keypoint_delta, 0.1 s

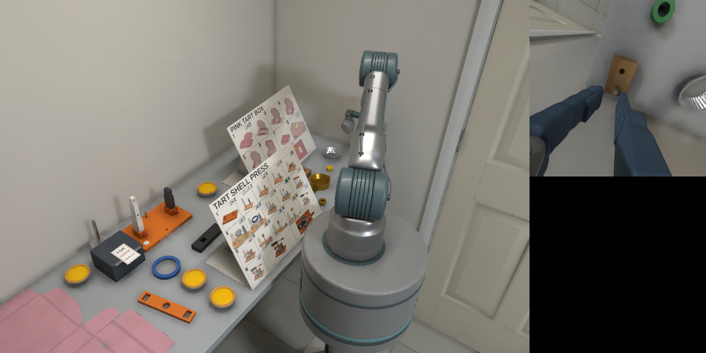R 426 1060 1597, 12 96 23, -89 0 46, 24. Base. Camera 1119, 0 60 80, 100 0 0

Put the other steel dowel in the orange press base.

R503516502500499501499499500
